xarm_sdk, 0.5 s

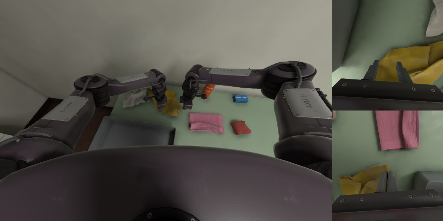R 485 -127 133, -1 0 -100, -100 4 1, 3. L 518 40 83, 0 0 -100, 98 21 0, 44. Base. Head 0 62. Camera 122 -1 782, 47 0 -89, 0 -100 0
right.set_servo_cartesian([484.9, -126.8, 133.4, 179.4, 0.2, -92.3])
right.set_gripper_position(26)
left.set_servo_cartesian([517.9, 39.7, 83.0, 179.8, -0.2, 102.1])
left.set_gripper_position(339)
base.move(0.0, 0.0, 0.0)
head.move(0.0, 62.0)

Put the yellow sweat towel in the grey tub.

right.set_servo_cartesian([484.9, -126.6, 133.4, 179.4, 0.1, -92.3])
right.set_gripper_position(1)
left.set_servo_cartesian([517.2, 34.9, 80.5, 179.9, -0.2, 101.9])
